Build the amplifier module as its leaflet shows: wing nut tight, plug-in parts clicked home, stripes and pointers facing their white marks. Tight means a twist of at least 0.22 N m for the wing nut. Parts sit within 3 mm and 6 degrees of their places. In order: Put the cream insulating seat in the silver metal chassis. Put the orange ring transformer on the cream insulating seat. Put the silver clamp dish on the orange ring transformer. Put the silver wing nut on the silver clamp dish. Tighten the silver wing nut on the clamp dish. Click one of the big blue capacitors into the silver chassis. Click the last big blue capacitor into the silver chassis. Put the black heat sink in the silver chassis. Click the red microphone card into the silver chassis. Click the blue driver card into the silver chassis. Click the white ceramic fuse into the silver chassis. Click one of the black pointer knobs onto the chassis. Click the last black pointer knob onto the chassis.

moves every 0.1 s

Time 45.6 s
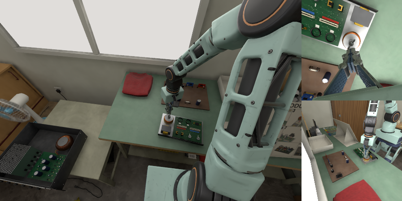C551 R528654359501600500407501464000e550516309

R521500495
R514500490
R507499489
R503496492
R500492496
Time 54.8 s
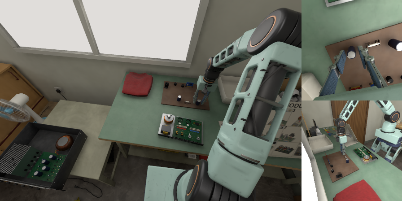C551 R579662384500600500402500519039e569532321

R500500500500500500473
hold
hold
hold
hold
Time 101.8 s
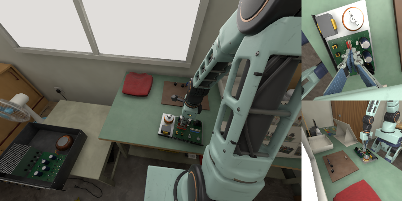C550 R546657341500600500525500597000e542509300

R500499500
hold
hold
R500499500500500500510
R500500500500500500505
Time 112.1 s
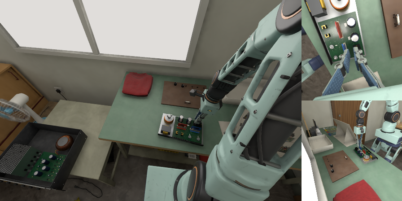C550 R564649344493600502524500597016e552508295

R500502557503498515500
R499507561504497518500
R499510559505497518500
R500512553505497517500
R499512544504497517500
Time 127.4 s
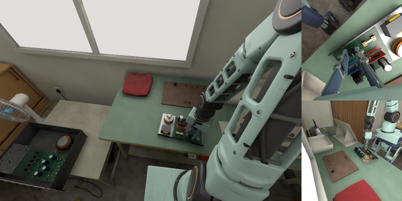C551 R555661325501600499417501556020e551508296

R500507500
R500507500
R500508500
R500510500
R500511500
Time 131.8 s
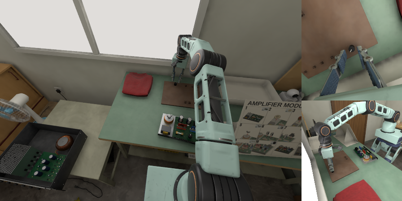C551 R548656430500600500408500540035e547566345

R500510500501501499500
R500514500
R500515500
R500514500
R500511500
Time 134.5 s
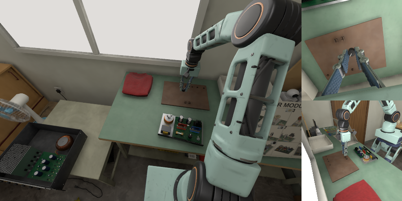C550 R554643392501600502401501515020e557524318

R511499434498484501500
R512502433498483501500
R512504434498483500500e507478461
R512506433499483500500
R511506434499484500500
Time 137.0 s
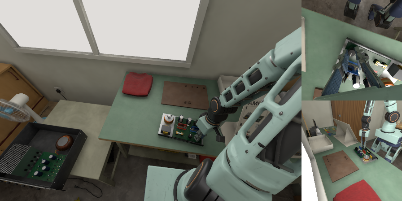C551 R566662322500600500409500458020e564509292

R500507500
R500509500
R500511500
hold
R501500501
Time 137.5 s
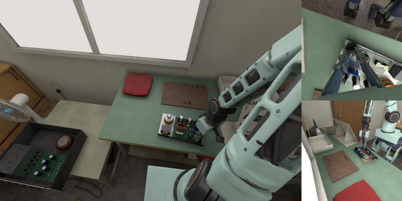C550 R566663322500600500409500458020e564510294

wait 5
R501501501
R501500501
R501499501
hold
hold
R500500500
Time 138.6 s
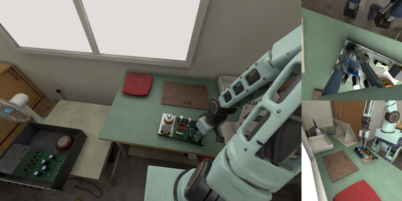C551 R566663322500600499409500458020e564510294

hold
hold
hold
R500500500500500500510
hold
hold
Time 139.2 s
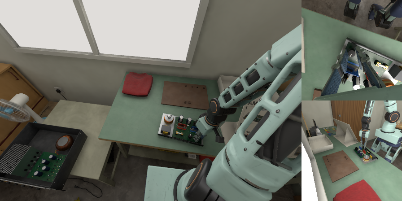C551 R566663322501600500409500458030e563510294

hold
R500498500
R501493500
R501486500
R501478501
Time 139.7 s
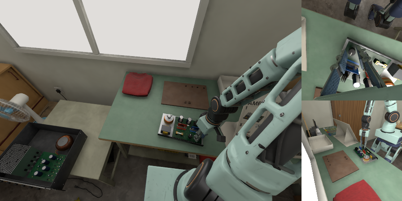C551 R566660322501600500409500458030e563508290

R501472501500500500540
R502464501500500500540
R505457500500500500540
R510454500500500500540
R514459502500500501540
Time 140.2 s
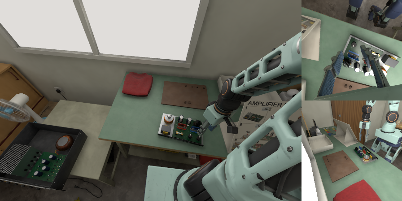C550 R568639322501600500409501458061e549500271

R519469503499500501529
R521481503
R518492502
R512500501
R506502500
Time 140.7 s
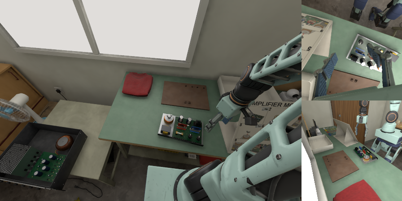C551 R577630323500600499409500458090e547499268

hold
hold
hold
hold
hold
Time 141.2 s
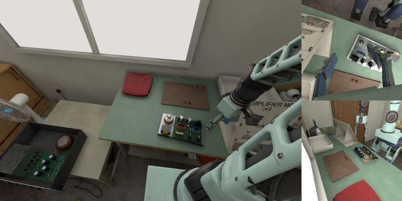C551 R577630323500600499409500458090e547500268

hold
hold
hold
hold
hold
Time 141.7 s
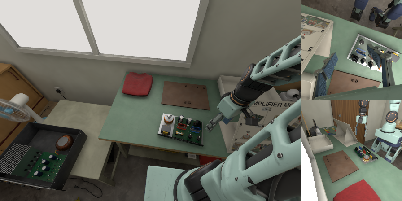C551 R577630323500600499409500458090e547500268

done
